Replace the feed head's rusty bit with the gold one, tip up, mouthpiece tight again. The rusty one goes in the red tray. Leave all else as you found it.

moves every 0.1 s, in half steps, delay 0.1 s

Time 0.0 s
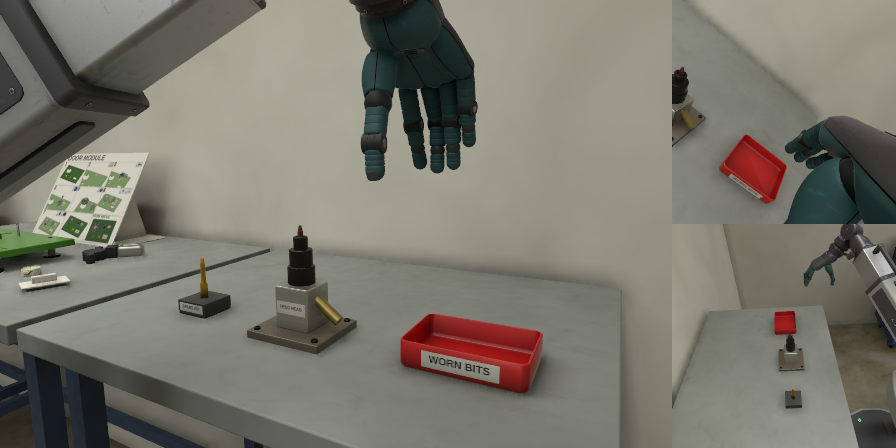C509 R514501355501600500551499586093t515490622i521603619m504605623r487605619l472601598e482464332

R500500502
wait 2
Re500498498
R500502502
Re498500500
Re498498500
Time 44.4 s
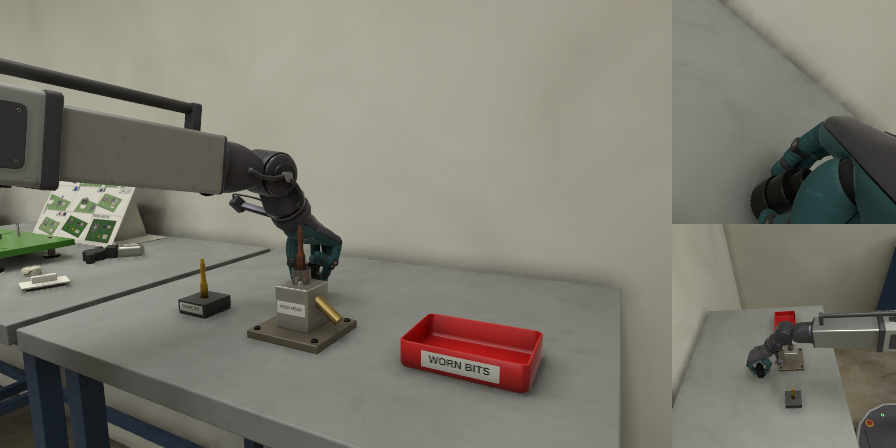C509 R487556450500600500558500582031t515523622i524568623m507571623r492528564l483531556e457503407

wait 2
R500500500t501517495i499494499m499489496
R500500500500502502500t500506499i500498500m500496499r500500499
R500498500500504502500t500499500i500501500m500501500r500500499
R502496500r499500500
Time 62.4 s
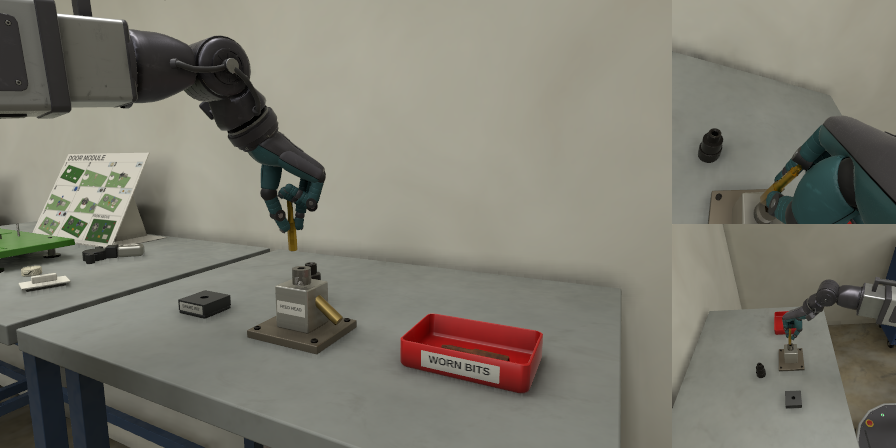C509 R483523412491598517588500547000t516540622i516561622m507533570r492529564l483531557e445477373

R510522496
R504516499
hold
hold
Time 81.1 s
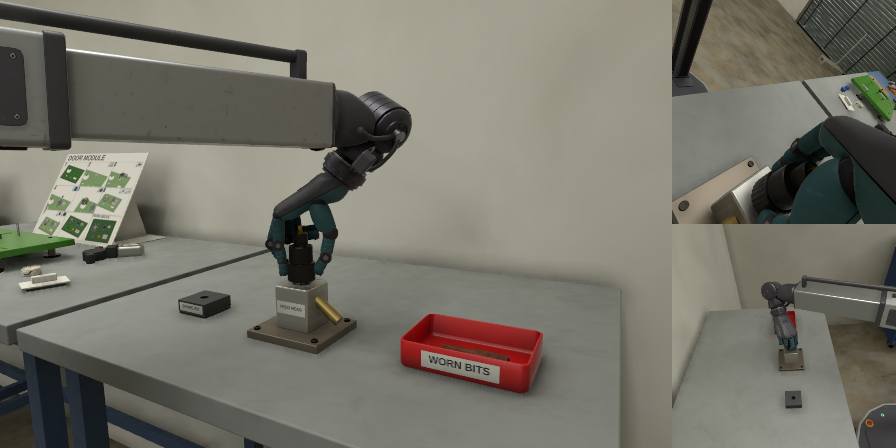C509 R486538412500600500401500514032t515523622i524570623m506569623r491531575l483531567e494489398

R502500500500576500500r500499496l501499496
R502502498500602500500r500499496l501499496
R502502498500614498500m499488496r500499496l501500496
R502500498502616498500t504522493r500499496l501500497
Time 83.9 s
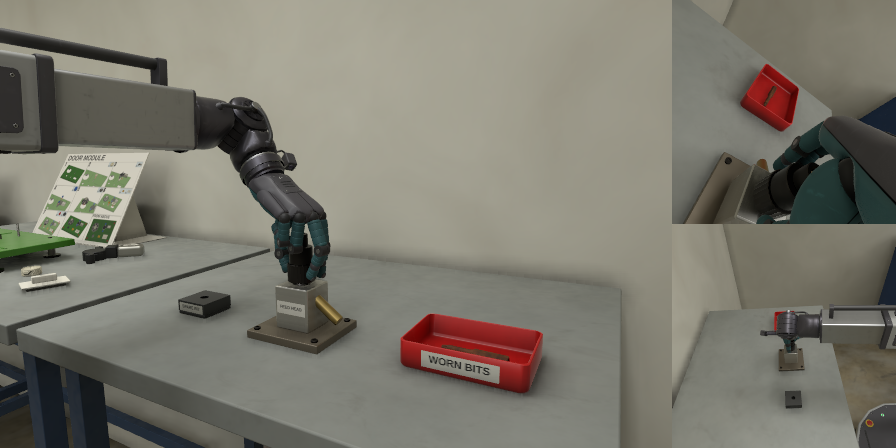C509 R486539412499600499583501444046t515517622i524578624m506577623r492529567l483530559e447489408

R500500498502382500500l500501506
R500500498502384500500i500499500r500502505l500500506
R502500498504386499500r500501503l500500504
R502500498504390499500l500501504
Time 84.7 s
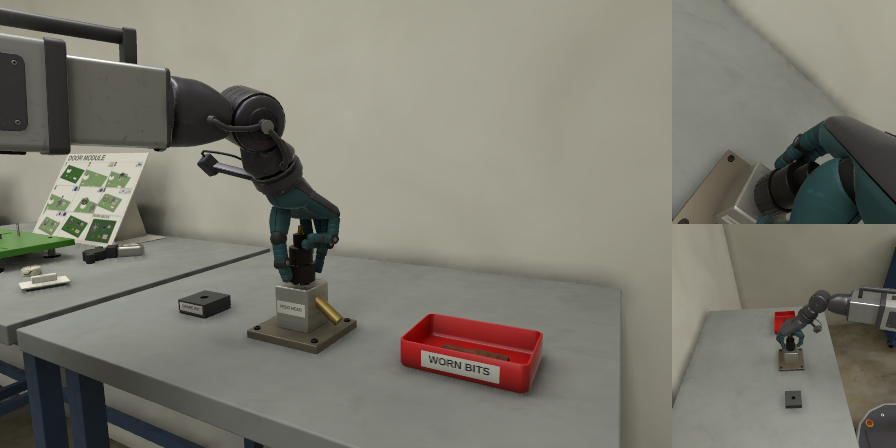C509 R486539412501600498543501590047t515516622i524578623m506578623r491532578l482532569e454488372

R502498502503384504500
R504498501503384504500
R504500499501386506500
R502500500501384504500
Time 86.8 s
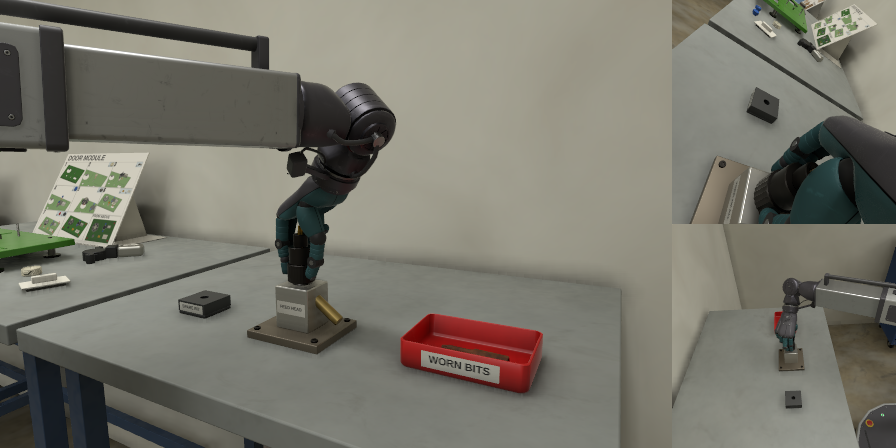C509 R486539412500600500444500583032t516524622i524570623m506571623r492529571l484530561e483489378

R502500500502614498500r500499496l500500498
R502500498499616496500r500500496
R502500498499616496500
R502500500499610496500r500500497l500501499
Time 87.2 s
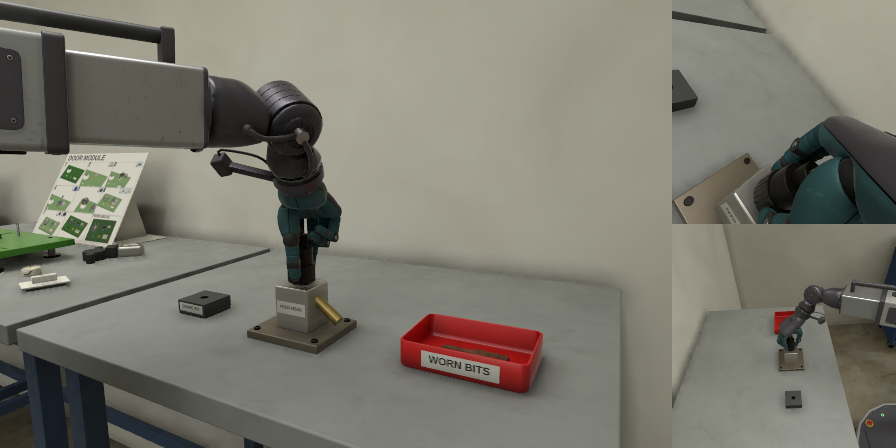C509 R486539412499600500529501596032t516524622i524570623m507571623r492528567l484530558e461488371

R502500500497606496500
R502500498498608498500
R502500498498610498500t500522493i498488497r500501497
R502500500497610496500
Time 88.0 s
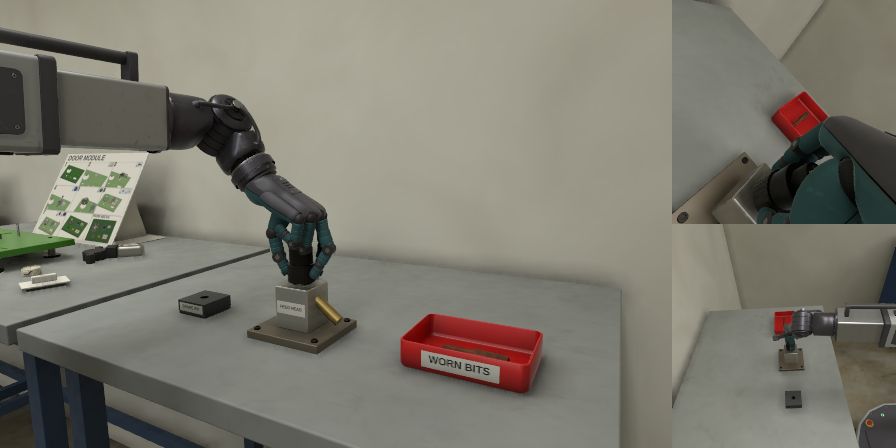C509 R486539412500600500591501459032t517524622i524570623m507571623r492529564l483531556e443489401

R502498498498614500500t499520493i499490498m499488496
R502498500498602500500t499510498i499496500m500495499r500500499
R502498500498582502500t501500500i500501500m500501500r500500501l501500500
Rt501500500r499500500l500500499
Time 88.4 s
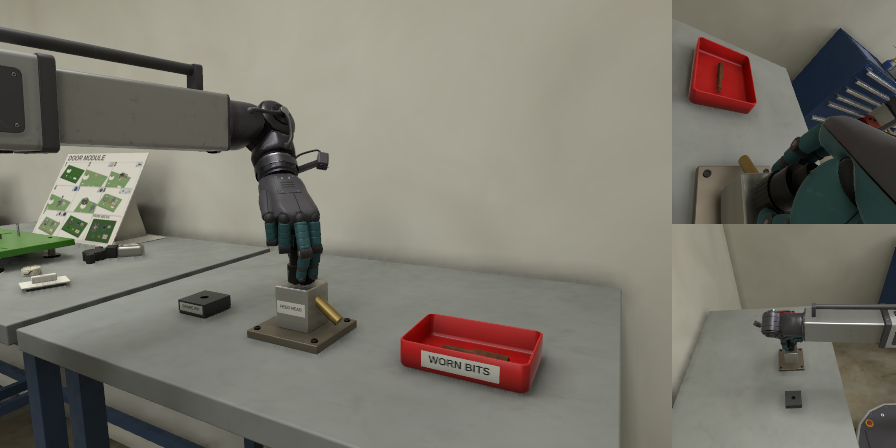C509 R486539412501600500529500404032t516523622i524570623m506571623r492529564l483531556e458489418

R500500500500490502500t501500500i500501500m500501500r500500499l499500500
R500500500500442502500t501500500i500501500r500500499l500500501
R500500500500406502500t500499500i500502500m500502500l500500501
R500500500500388500500t499495500i500506500m500505500r500500502l500500502
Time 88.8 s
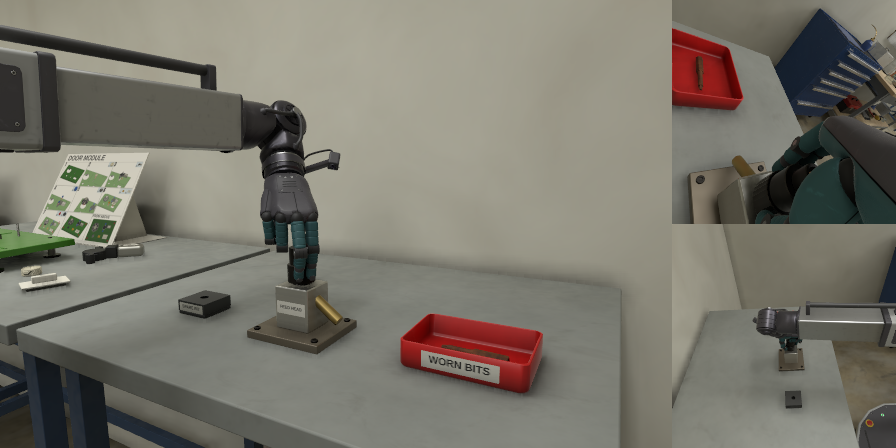C509 R486539412499600500531500405036t517521622i524571623m507572623r492529564l483531556e458489418

R500500500500384500500t498495499i500506500m500505500r499501505l501499506
R500500500502384500500t498497500r499500506l500500506
R500500500502382500500r500500503l500501507
R500500500502382500500t499501500r500500506l500501505
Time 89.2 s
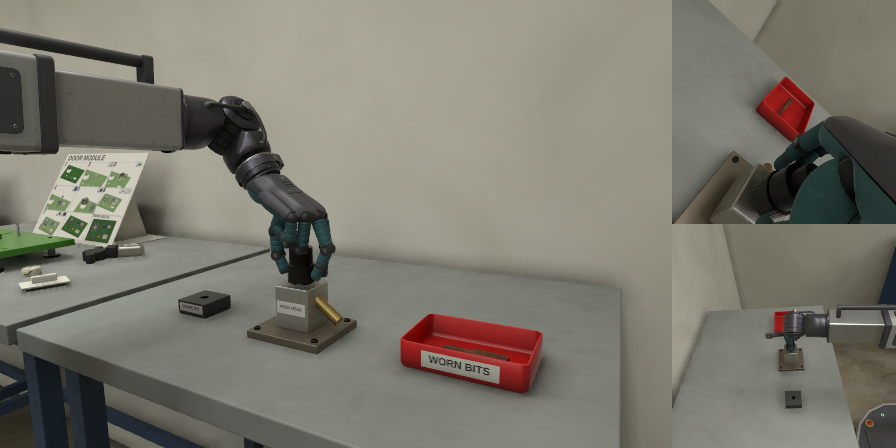C509 R486539412499600499592501461046t516516622i524578623m507577623r492529569l483530560e444489401

R500500500504382499500l500500506
R502500500504386499500r500500504l500500505
R502500500504392499500r500501503l500500504
R502500500504394501500l500501502
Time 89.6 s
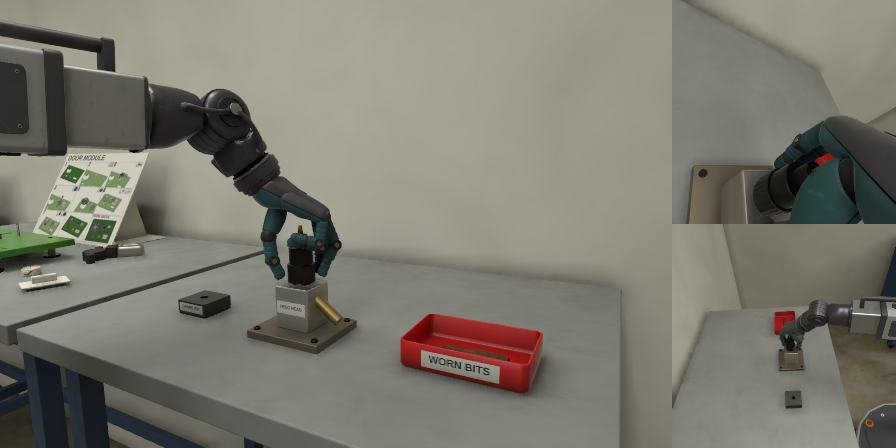C509 R486539412500600498583501555046t515517622i524578623m507578623r492529576l482531568e448488376

R504498499504392501500r499501501l500501502
R504498501502390502500r499501501
R504500501502386502500l500501502
R504500501503382504500
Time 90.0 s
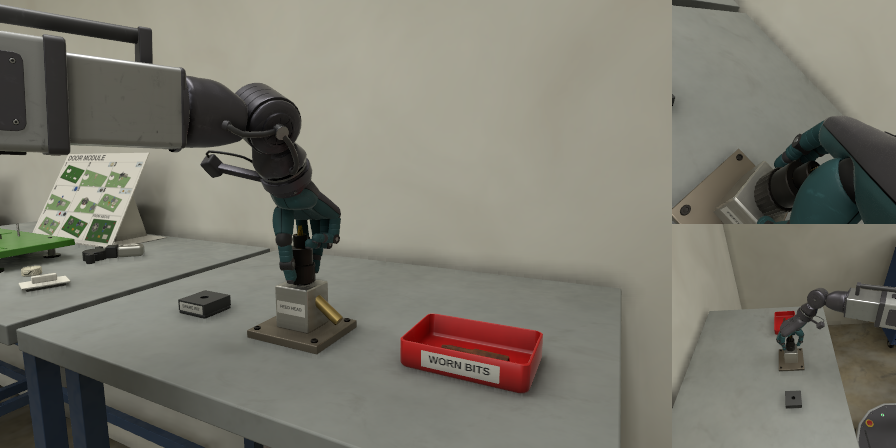C509 R486539412501600498526501597046t515517622i524578623m507578623r491531578l482532569e461488371

R504498501503384504500
R505498503503384504500
R503500504501384504500
R503500504501390504500t500503500i500497500m500496500
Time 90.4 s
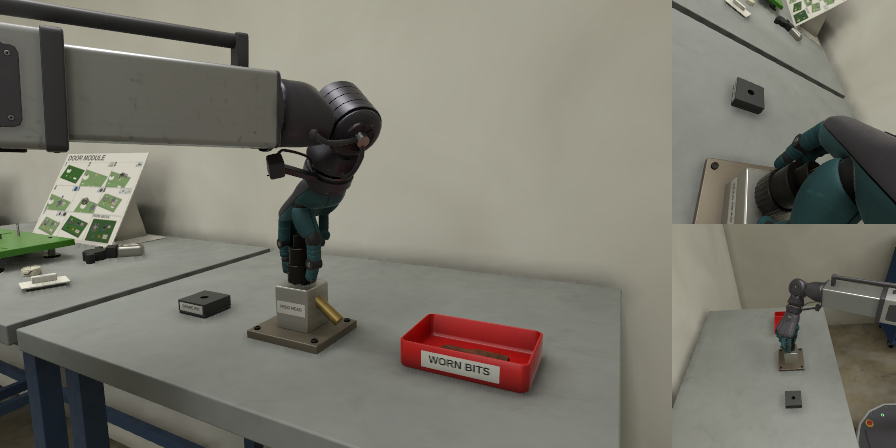C509 R486539412502600500441501581046t515517622i524578623m507578623r491531578l482532570e483489379

R502498502501406504500t500504500i500495500m500494500
R502498502498428502500t500504500i500495500m500494500
R502500502498454500500t500504500i500495500m500494500
R502500502500476502500t500504500i500495500m500499499
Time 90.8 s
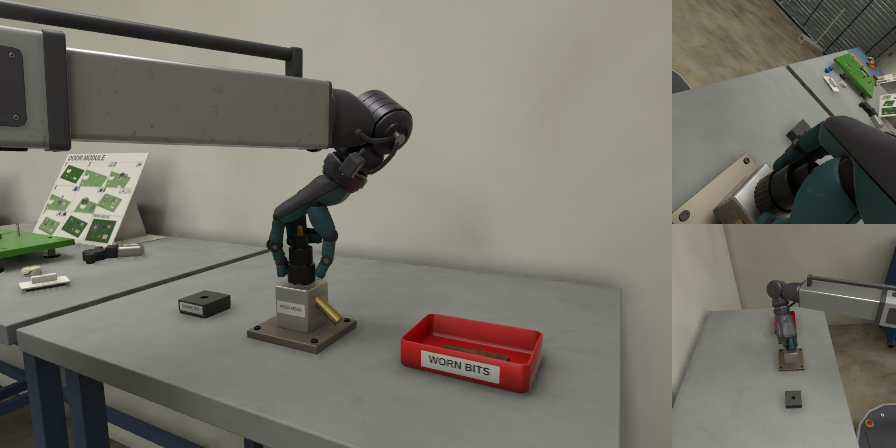C509 R486539412500600501403500523038t515520622i524574623m506573623r491531578l482532570e493489395

R500500502500490502500t500504500i499499500
Rt500503499i499497500m500495499
Rt501512497i499493499m500490498r500499496l501500498
Rt502520494i499488498m499487497l502499496
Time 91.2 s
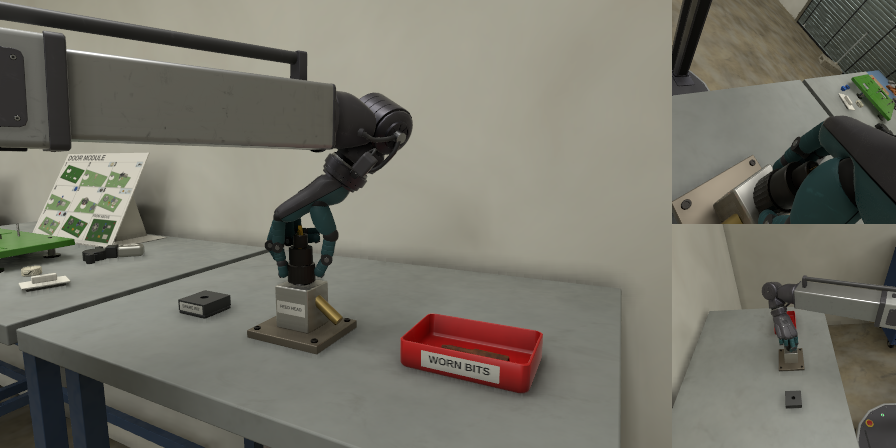C509 R486539412500600501401499512035t515522622i524572623m506572623r491531578l482532570e494489398

R502500500500512500500t502522493i499487498m499487496r500499496
R502500500500540498500t502523492i498487497m499486495r500499496l502500496
R502500500500570498500t502523493r500499496l502500496
R502500500500596500500r500499496l501499496
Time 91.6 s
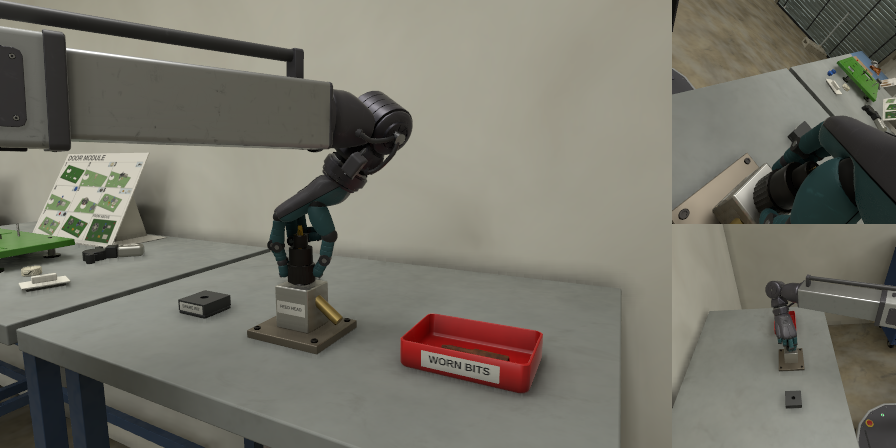C509 R486539412500600500405500532032t515524622i524571623m506570623r491530574l483531565e493489394

R502500500500612500500r500499496l501499496
R502500500500618498500m500487496r500499496l500499496
R502500500502618498500r500499496
R502500500502616498500i499487498r500499496l500500498
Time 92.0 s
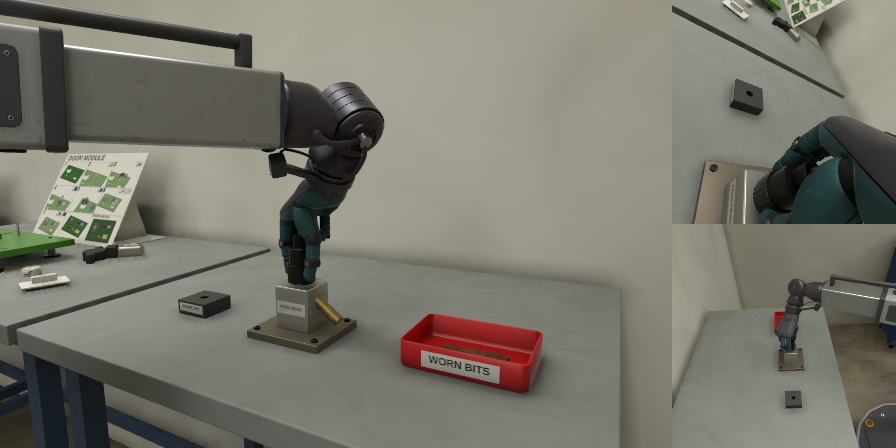C509 R486539412500600499461501592032t515524622i523571623m506570623r491529569l483530559e482489377

R502500500500618498500r500500496
R502500500499618496500
R502500500499614496500r500500497l501501499
R500500500499610496500
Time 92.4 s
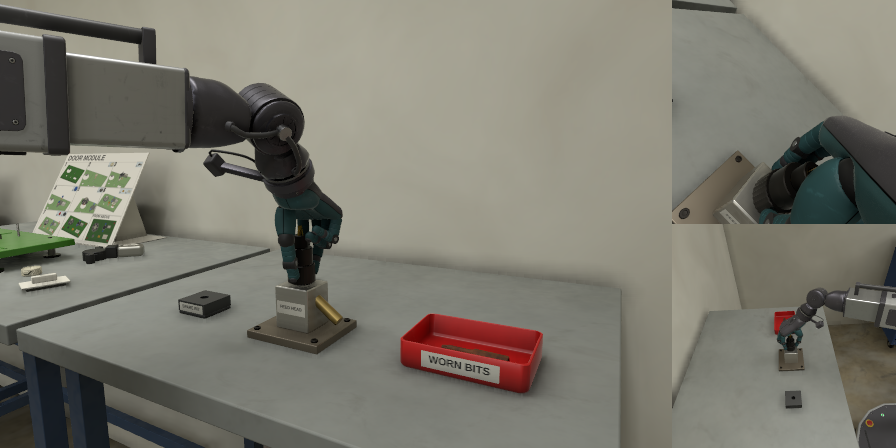C509 R486539412499600499547501588032t515524622i524571623m506570623r492528566l483530557e459488371

R500500500499606496500
R502500502499608496500
R502500502498610498500r500501498
R502500502498614498500
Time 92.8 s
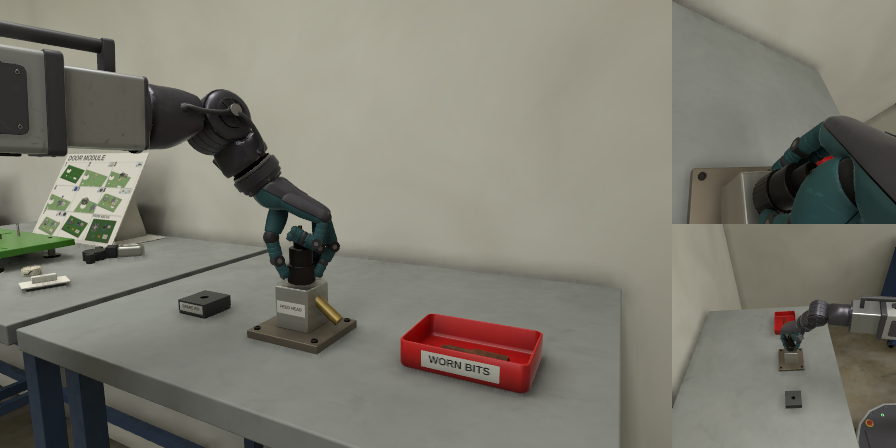C509 R486539412499600500597501526032t515523622i524571623m506570623r492528565l484531556e444488381

R502500502497616496500
R502500502497618496500
R502500502498618498500
R504500499498616500500
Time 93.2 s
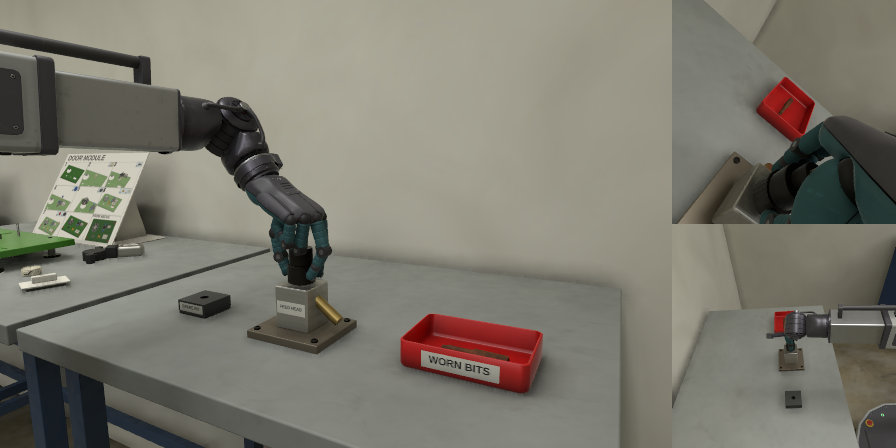C509 R486539412500600501581500441032t514523622i524570623m506570623r492529565l484531556e444489403

R504500501498610500500t502517495i499491498m500491497
R502500502496596503500t501505499i500498500m500498500r500500499
R502498502498570502500t501500500i500501500m500501500r500499500
R502498500498522500500t501499500r499500500
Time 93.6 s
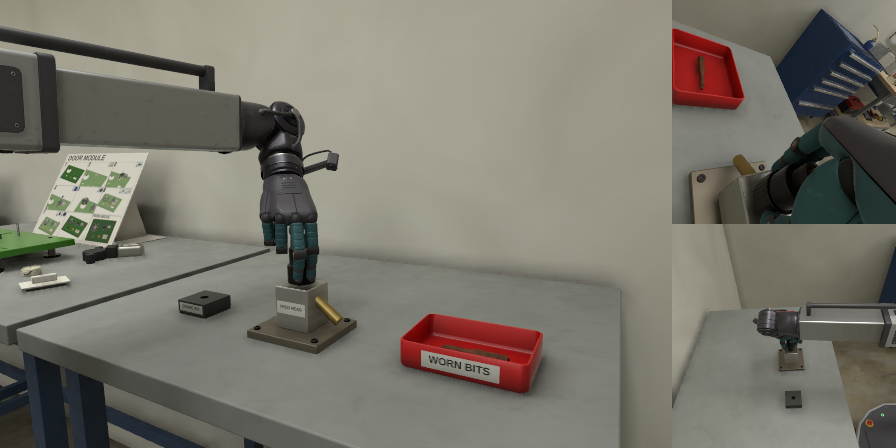C509 R486539412500600500517500402034t513522622i525571623m506571624r492529565l484531556e460489419

R502500500498472502500i500501500r500500499
R502500502500428502500t501500500i500501500m500500499r500500499
R500500502500398500500t500497500i500503500m500503500
R500500500500386500500t500494500i500507500m500507500r500500503l499500504
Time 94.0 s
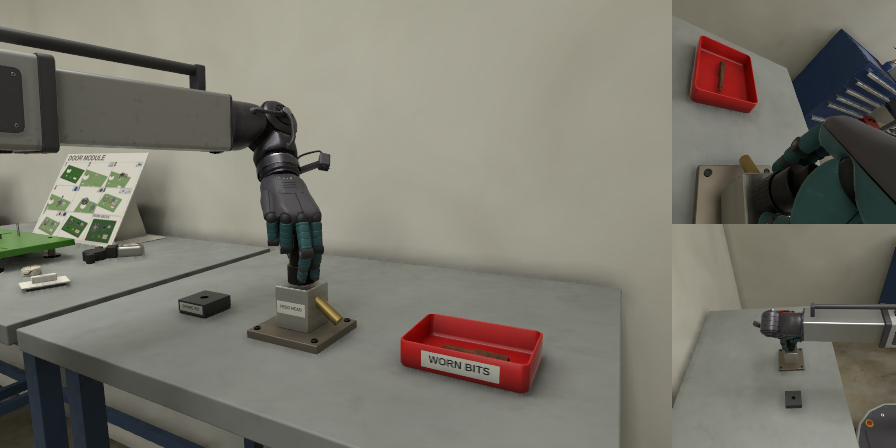C509 R486539412499600500557500418038t514520622i524573623m506573623r492528565l484531556e452489414

R500500500500384500500t501495500m500506500r500501506l499500505
R500500500502382500500t501498500i499503500l499501510
R500500498502384500500l500500505
R500500498502384500500t500501500m500499500r499502506l500501505
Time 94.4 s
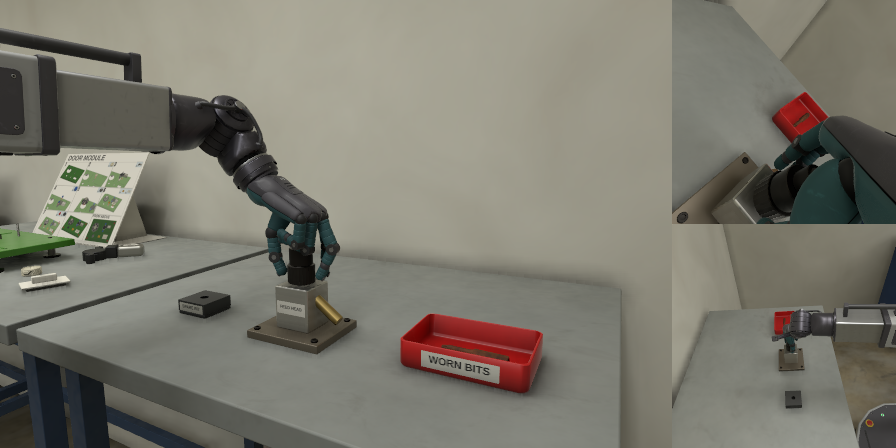C509 R486539412499600499598501481048t515516622i524578623m506579623r492529571l482531564e443489399

R500500498504386501500
R502500500504388501500
R504500499504394499500r500501502l500501502
R502500500504394501500l500500504
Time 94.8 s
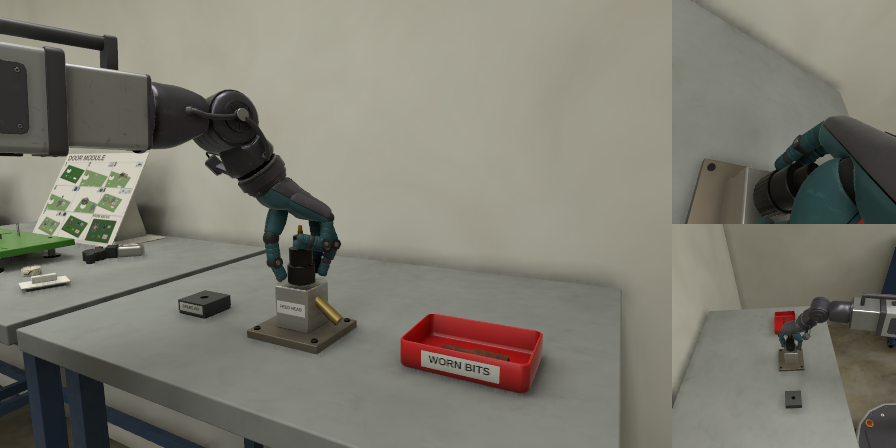C509 R486539412500600498578501563047t515517622i523578623m506578623r491531576l482532567e446488378

R502500500502392502500r500500501l500500504
R504500499502388502500l500500502
R504500501503386504500l500500501
R502498502503384506500
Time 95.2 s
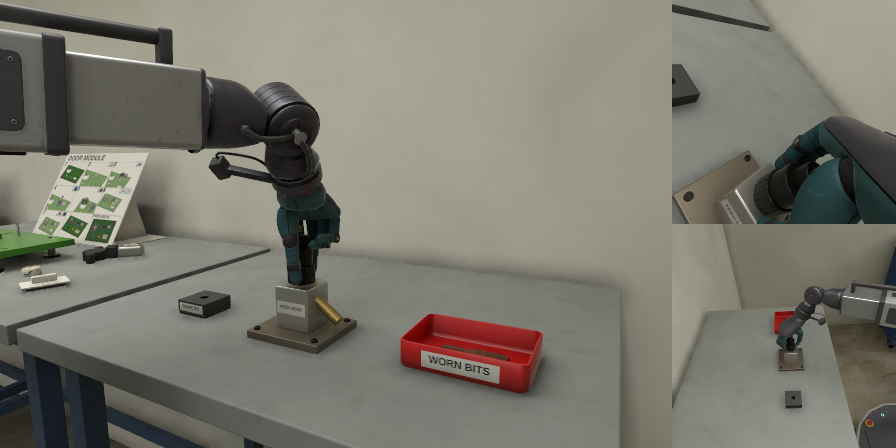C509 R486539412502600499506501600047t515517622i523578623m506578623r491531578l482532570e464489371

R502498502501382504500
R502500502501384504500
R502500502501384504500i500503500m500498500
R502500502499398504500t500504500i500499500m500495500
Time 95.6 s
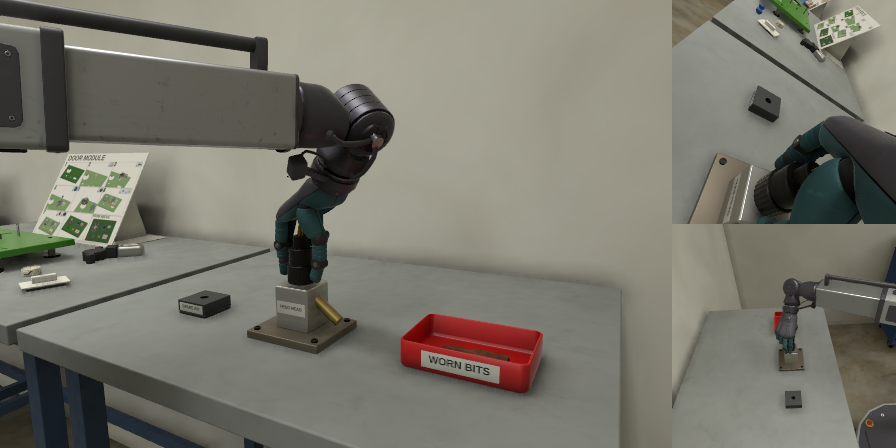C509 R486539412502600501426501567047t515517622i523578623m506578623r491531578l482532570e485489380

R502498502499416504500i500499500m500494500
R500498502498440502500t500505500i500499500m500494500
R500500502498464502500t500504500i500499500m500494500
R502500502498482502500t500504500m501499500
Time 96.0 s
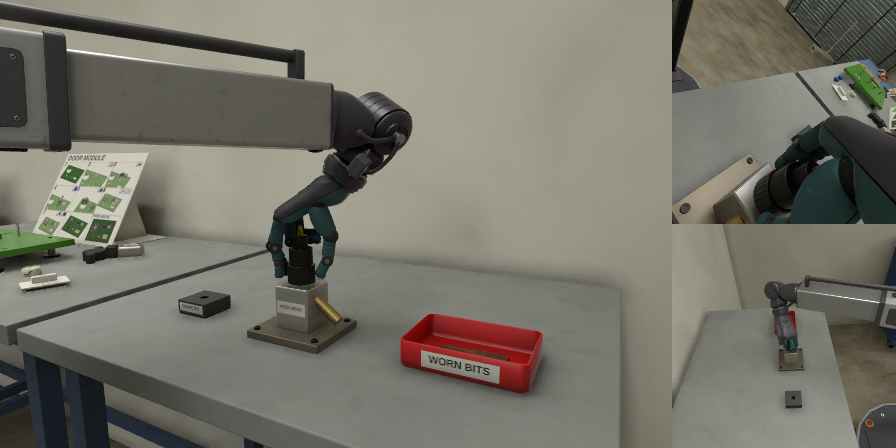C509 R486539412500600501401500517039t515521622i523578623m506572624r491531578l482532570e493489395

R502500500498494500500t500504500m501500499
Rt500499500i500497500
Ri500494499
Ri500492500
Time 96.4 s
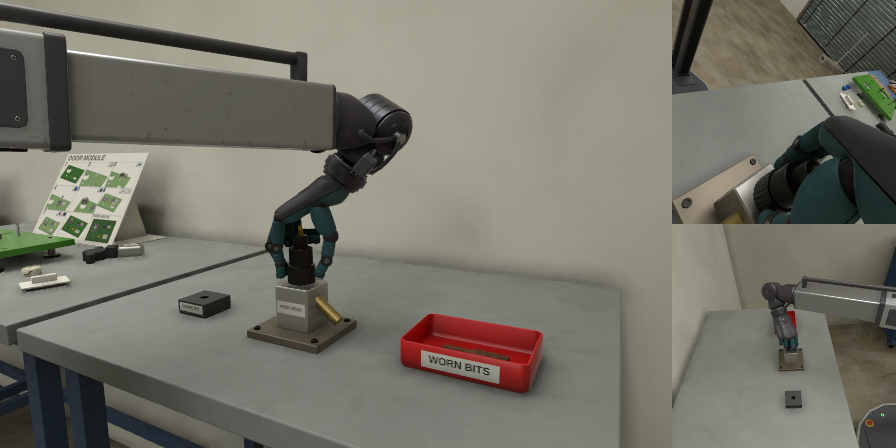C509 R486539412500600501401500512037t515522622i523575623m506573623r491531578l482532570e494489398

hold
Rt500505499i500499500m500497499
Rt501514497i499496499m500493498r500499496l501500498
Rt502522494i499491498m499489497l501499496
Rt502523492i499489497m499487496r500499496l502499496
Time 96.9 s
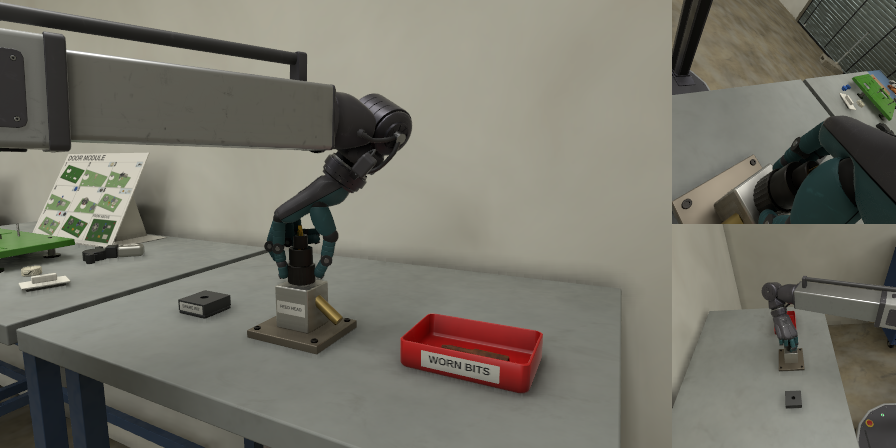C509 R486539412500600500401500512034t515524622i523572623m507573623r491531577l482532569e494489398

Ri499487498m499486496r500499496l502500496
R500498500500502500500r500499496l502500496
R500498500500524500500t502522493r500499496l501499496
R500500500500552500500r500499496l500499496
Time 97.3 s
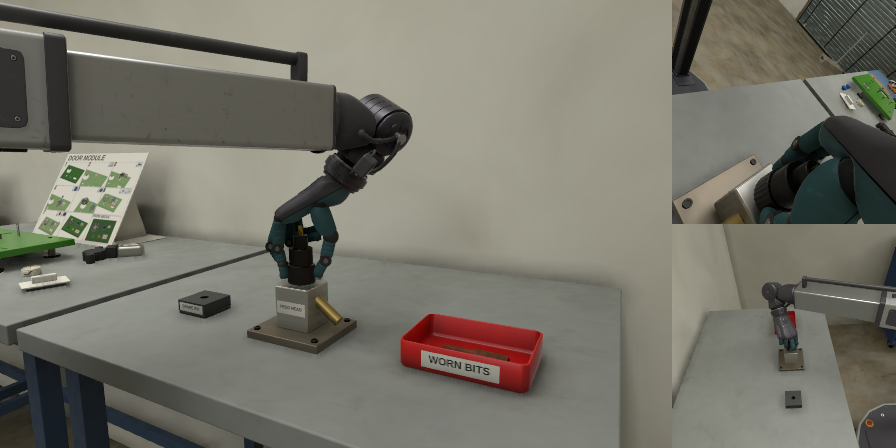C509 R486539412500600500401500513032t515525622i524571623m505572623r491530573l484531564e494489398

R500500500500580498500r500499496
R500500500500604498500r500499496l500500498
R500500500500614500500r500499496l500501498
R502500502502618500500
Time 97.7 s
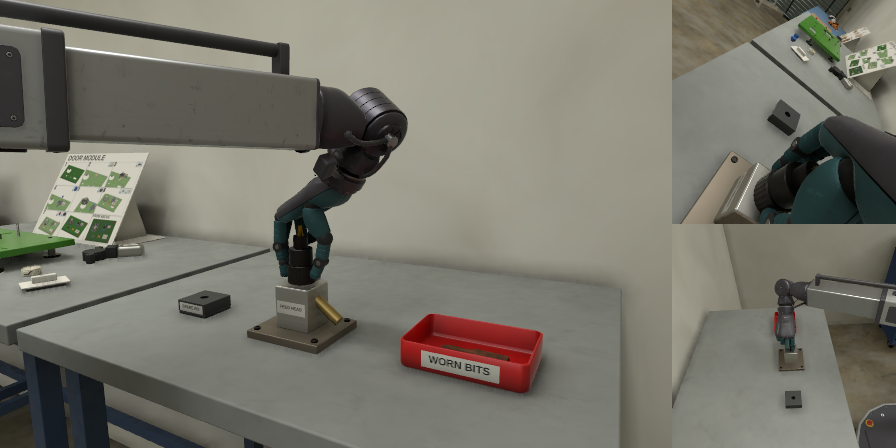C509 R486539412500600499432500573032t514524622i524571623m505571623r492528569l483530559e485489379

R500500502502616498500m501488496r500500496l500501499
R500500500499614496500
R500500500499616496500
R500500500499616496500
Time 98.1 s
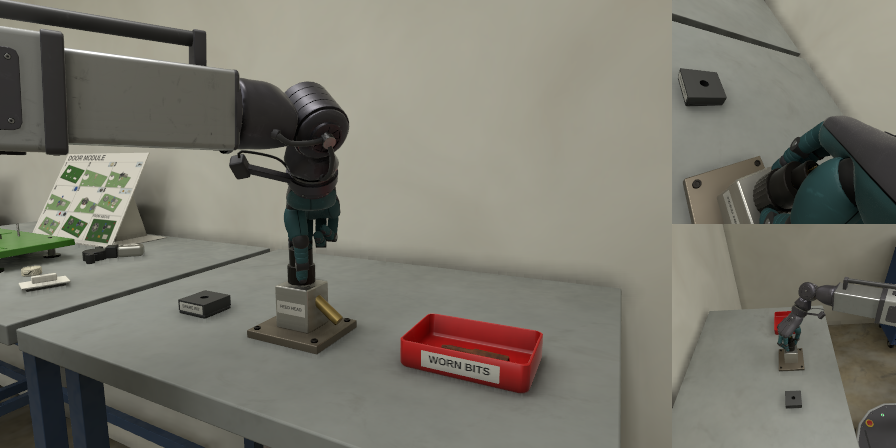C509 R486539412499600499502501600032t515524622i525571623m506571623r492528566l483531557e469489371

R500500502499612496500r500501497l501500500
R500500502499606496500
R500500502499606496500
R502500502500608498500
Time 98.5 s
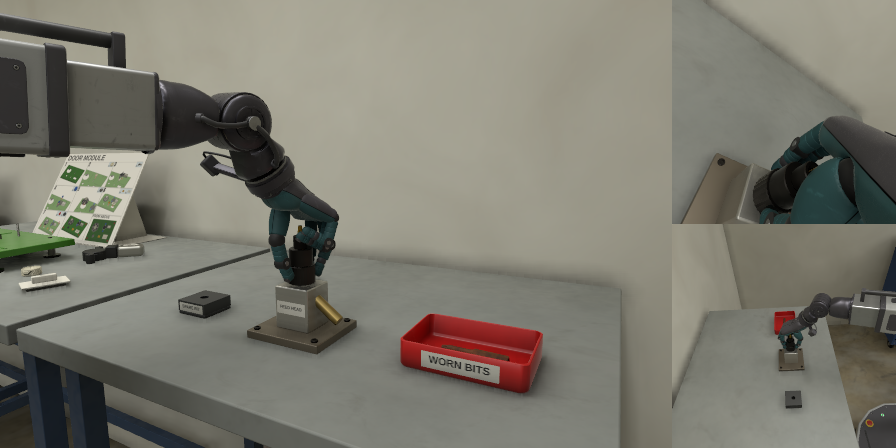C509 R486539412499600500577501564032t514524622i525571623m507571623r492529564l483531556e448489376

R502500502498612498500
R502498502495616497500
R504498501495616497500t504524492
R504500501498616498500
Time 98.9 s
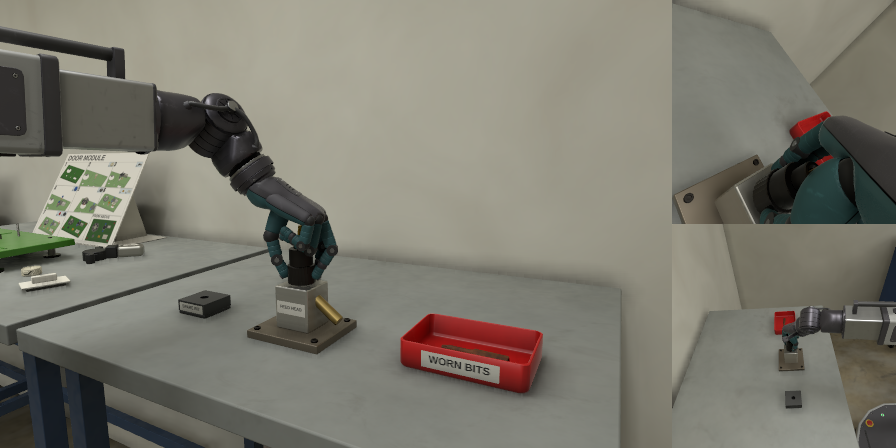C509 R486540412499600501599501484032t514524622i525570623m507571623r492529564l483531556e442489394

R504498501498616500500
R504498501496616501500
R504498501496606501500t502513497i499495499m500494498r500500499
R504498499498590500500t501500500i501500500m500499500r500500501l501500500
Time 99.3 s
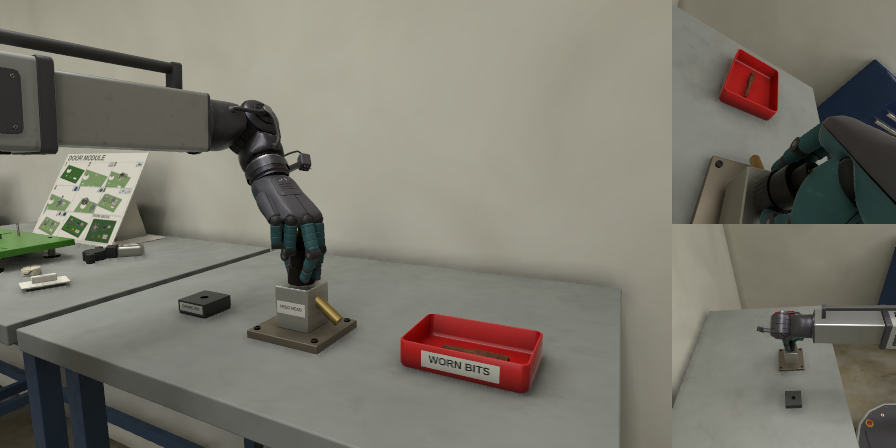C509 R486540412500600501550501414032t514524622i525570623m506571623r492529564l483531556e453489414

R504498499498552500500t501499500i500501500m500501500r499500500l499500500
R502498500496500503500r500500499l499500500
R502500502498452502500t501500500i499501500m500501500r500500499l500500501
R500500502500412502500i500502500l501500500
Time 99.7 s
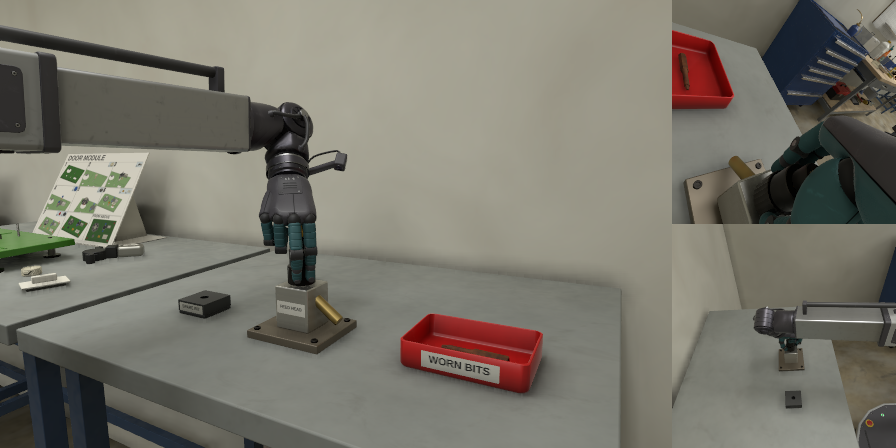C509 R486539412500600500521500402036t514521622i525571623m506573623r492529564l482531556e459489419

R500500500500392502500t500496500i500505500m500504500r500500501l501500501
R500500498500386500500t500494500i500506500m500507500r500501505l500500507
R500500500500384500500t500495499i499505500m500505500r500501506l500499508
R500500500502382500500t501498500i499502500m500501500l499500506
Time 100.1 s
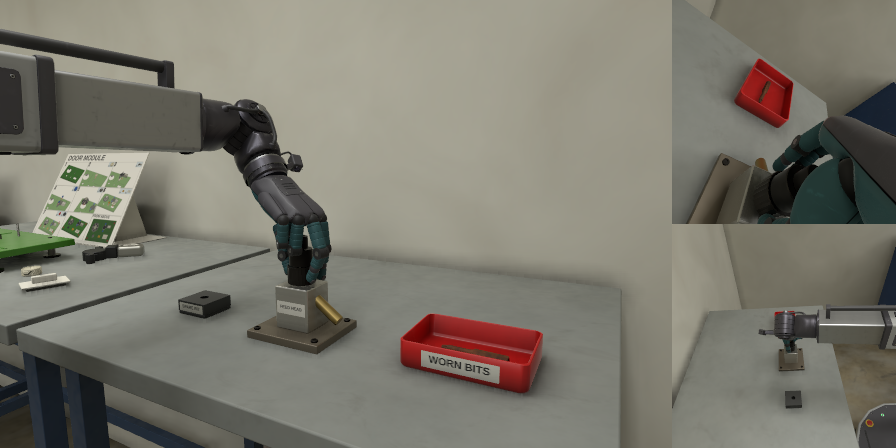C509 R486540412499600500579501438043t514518622i525576623m506577623r492529566l483531558e447489407

R500500498502382500500t501500500r499501503l500501507
R498500498502384500500r499501503l500501506
R500500500504388499500t500501500r499501503l500501506
R502500500504392499500r500501503
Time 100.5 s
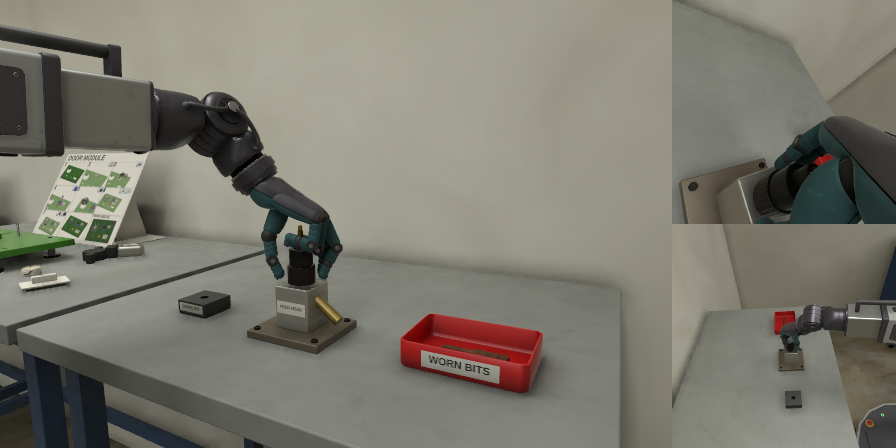C509 R486540412499600498597501523047t515516622i524578623m506578623r492530573l482531566e443489385

R504500497502392502500r500501502
R504500499502390502500r500500502l500501502
R502500502504390501500
R502500502503388504500
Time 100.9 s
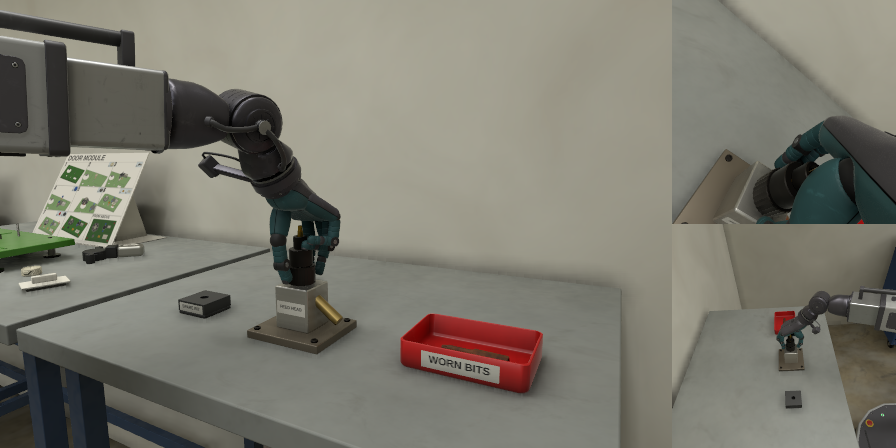C509 R486539412501600498539501592046t515517622i524578623m506578623r491532578l482532570e460489371

R502500502503384504500
R502500502503384504500
R502500500501384504500
R502500502501384504500
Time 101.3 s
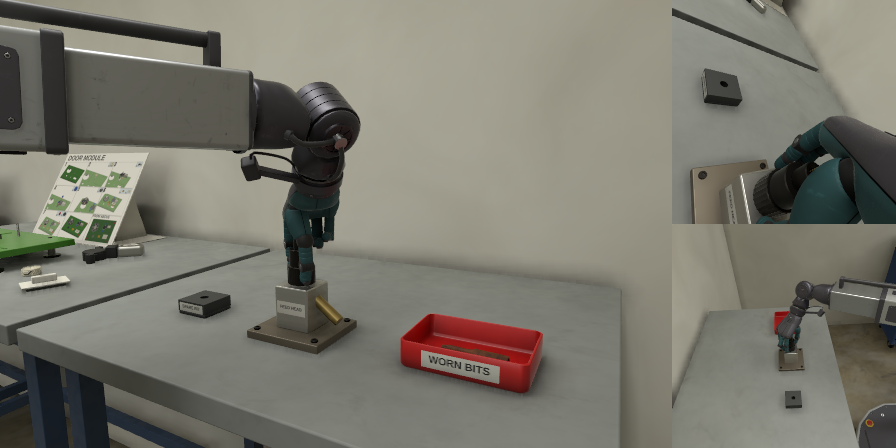C509 R486539412502600500464501593046t515517622i524578623m506578623r491531578l481532570e477489375

R502500502499388504500t500502500i500497500m500497500
R502500502498402502500t500504500i500495500m500494500
R502498502498422502500t500505500i500494500
R500498502498448502500t500504500i500493500m500494500
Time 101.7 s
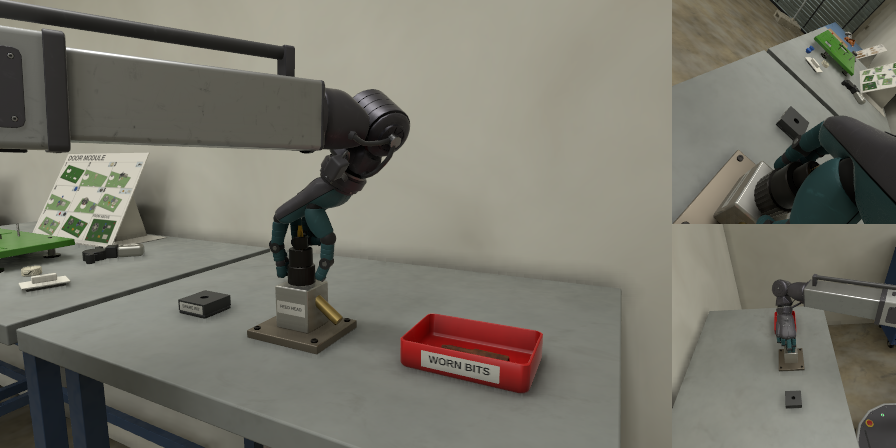C509 R486540412501600501407501538042t515518622i524575623m506575623r491531578l481532570e492489391

R500500502498472502500t500504500i500493500m500500499
R502500500498488502500t500504500i500499500
Rt500503499i500496499m500497499
Rt500511497i499491499m500491499r500499497l501500498
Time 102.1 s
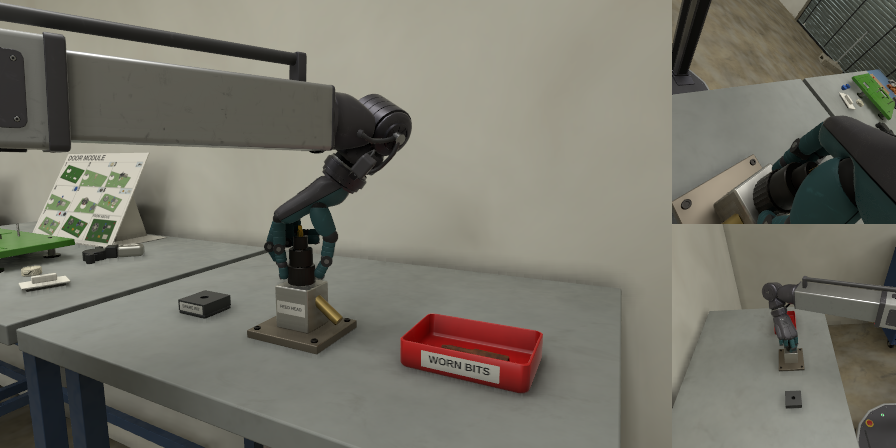C509 R486539412500600501401500512036t515522623i524572624m506573623r491531578l481532570e494490398

R500500502t501518494i498485497m500487497r500499496l502499496
R500500502500506500500t502526491i498482496m499484495r500499496
R502500502500528500500t503528489i498481495m499484494r500499496l502499496
R502500502500554498500t503529489r500499496l502500496
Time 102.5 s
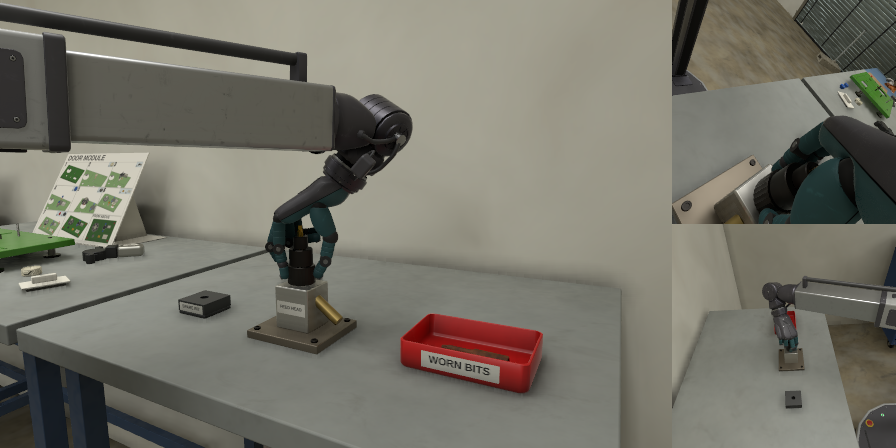C509 R486539412499600500401499517032t515524622i524570623m506571623r491530575l483531566e494490397

R502500502500580498500r500499496l501499496
R502500502500600498500r500499496l501499496
R502500502502606500500r500499496l500499496
R502500500502608500500r500499496
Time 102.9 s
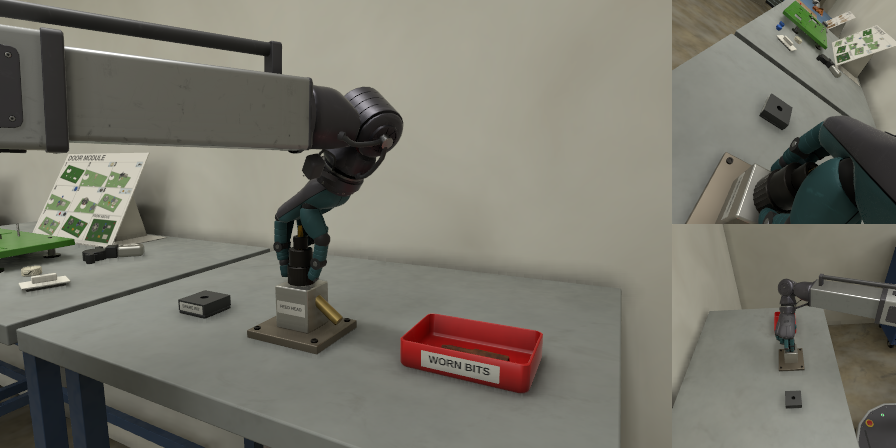C509 R486539412500600499431500572031t516524622i525569623m506571623r492529571l484530561e488489384

R502500500500606498500r500499496
R502500500500606498500r500500496l500501499
R502500500500606498500
R502500500499606496500
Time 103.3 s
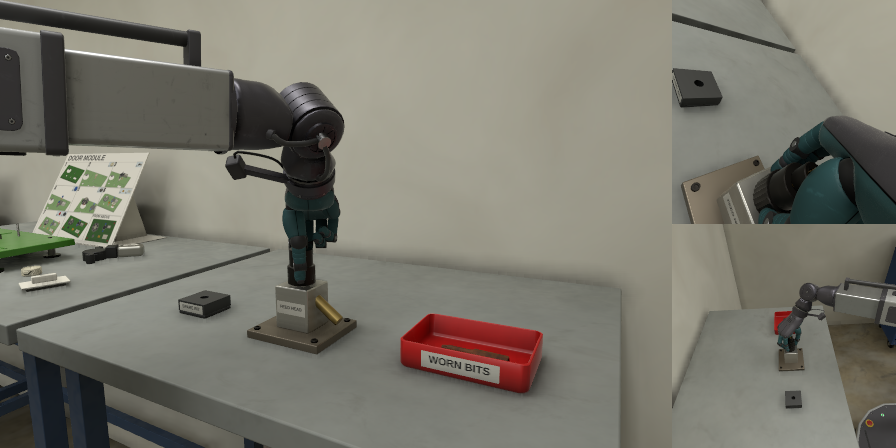C509 R486540412499600500506500600031t516524622i525569623m506571623r492528567l483530558e470489372

R502500500499606496500r500500497l501501500
R502500500499598496500
R502500500499576496500
R502498500500556498500
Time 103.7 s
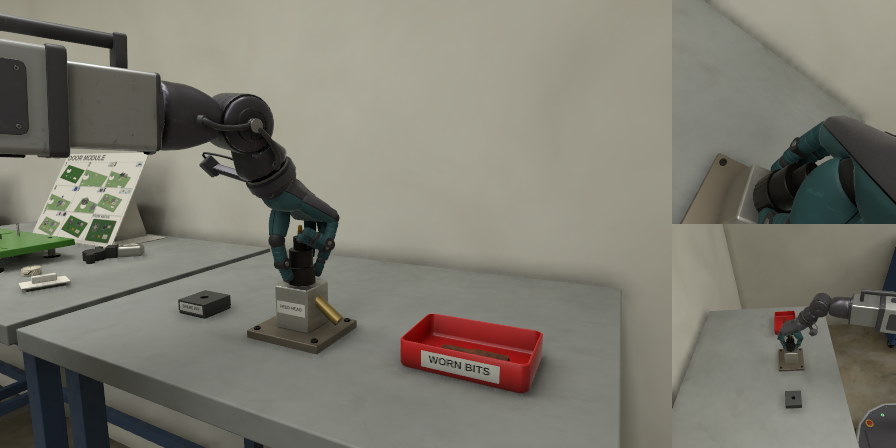C509 R486540412500600500573500569031t516524622i525569623m506570623r492528565l483531557e451489374

R502498500500548498500
R502500500500544498500
R502498500500544500500
R502498500498546500500
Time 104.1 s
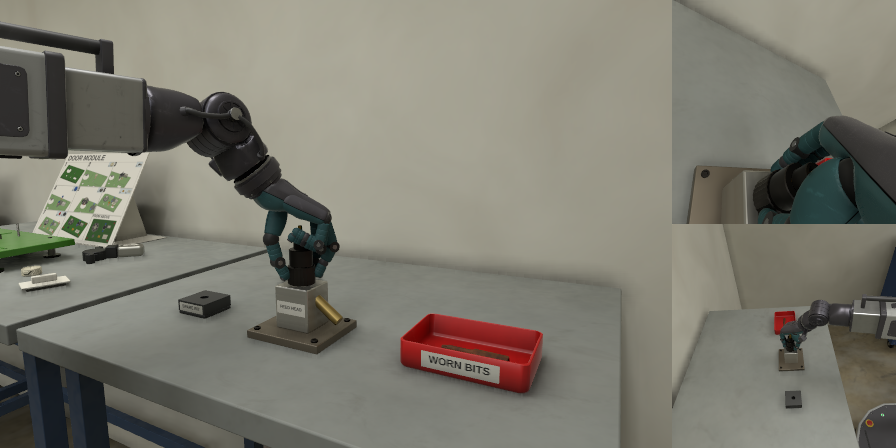C509 R486540412500600500592500538031t516524622i525569623m506570623r492528565l483531557e444489380

R502498500498546498500
R502498500500546498500
R502498500500546500500
R502498500500546500500
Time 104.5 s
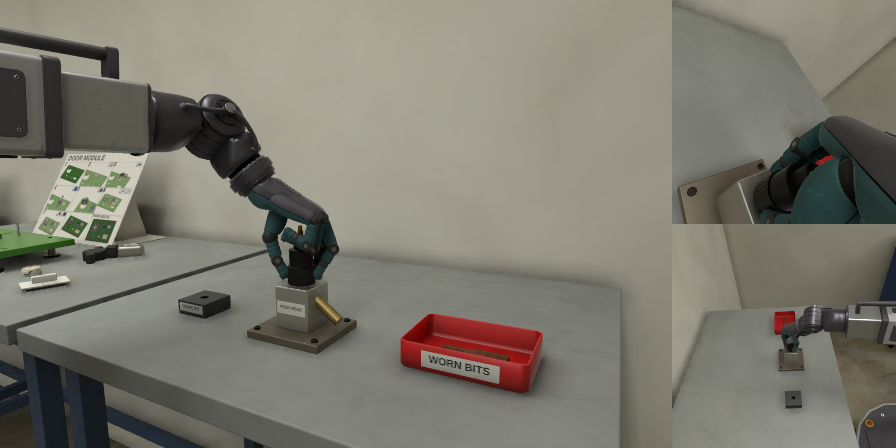C509 R486540412501600500600499504031t514523622i525568623m506571623r492528565l483531557e441489388

R502498498498546500500
R502498498498546500500t508530488i496485496
R502498498500546500500
R502498498500542500500
